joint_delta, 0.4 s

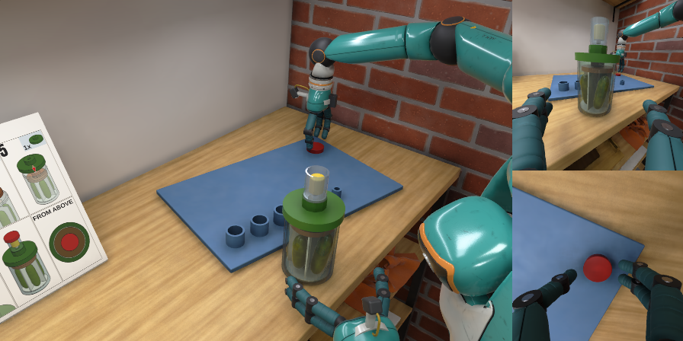R joints 56 82 -64 60 99 -74 90, 435 -612 46, -1 0 -100, -18 -98 0, 59, tips 0 -39 145, 12 37 146, -12 38 146. L joints 3 30 -49 125 27 -11 80, 292 -66 81, 51 -86 -3, -86 -51 1, 126, tips 0 75 145, 12 -74 147, -12 -74 146. Torso joints 487. Base. Camera 265 471 609, 25 -81 -53, -95 -31 2

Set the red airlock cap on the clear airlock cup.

R480488499499494526503501t500500500i500500500m500500500 L500499500500500499500500t500500500i500500500m500501500 B500500500
